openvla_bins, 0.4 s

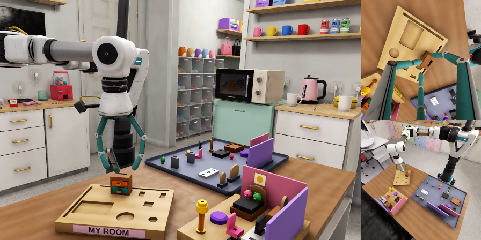R -162 126 709, -2 97 25, 9 -25 96, 46, tips 0 -4 198, 37 21 199, -37 21 199. Base. Camera 374, 3 -98 -20

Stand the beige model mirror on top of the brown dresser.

131 126 129 128 135 129 77 128 114 129 125 126 128 132 126 128 128 128 128
